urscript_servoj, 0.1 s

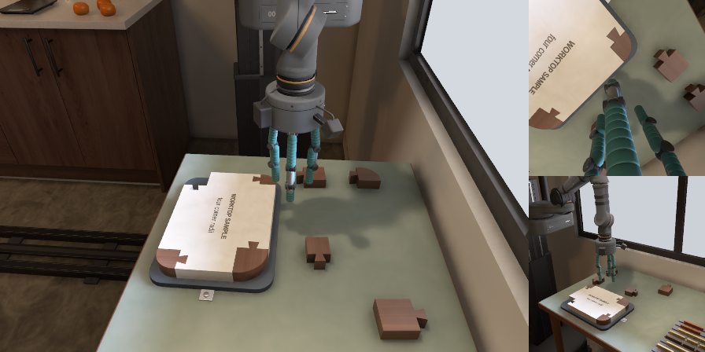R joints -12 23 51 125 -2 4 91, 506 -19 92, 1 0 -100, -98 20 -1, 62. Torso joints 867. Base. Camera 1110 -109 567, -80 5 -60, 7 100 -1
servoj([-0.2181, 0.3958, 0.8920, 2.1867, -0.0289, 0.0657, 1.5886])
rq_move(131)
set_torso([0.867])
set_base([0.000, 0.000, 0.0000])

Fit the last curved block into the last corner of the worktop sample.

servoj([-0.3204, 0.3823, 0.8750, 2.3148, 0.0287, -0.0586, 1.5758])
